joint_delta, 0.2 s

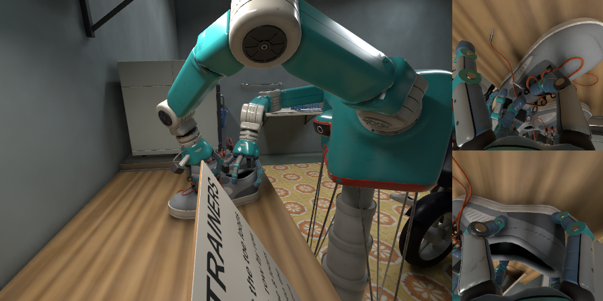R joints 88 4 -76 80 -103 63 101, 372 196 62, 7 42 -91, -99 12 -2, 83, tips 0 -49 123, 56 0 123, 0 47 123, -57 0 123. L joints 110 65 -126 94 -38 63 61, 439 284 100, -24 -28 -93, 72 59 -37, 13, tips 0 14 111, 93 0 111, 0 -13 111, -93 0 112. Torso joints 457. Base. Camera 207 803 364, 31 -90 -30, -95 -32 -3

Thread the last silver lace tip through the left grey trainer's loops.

R498502500499501499499485t501529494i451502487m510454484r537502496 L486548520561449434515501t500500500i502500498m500500501r496500497 B500500500
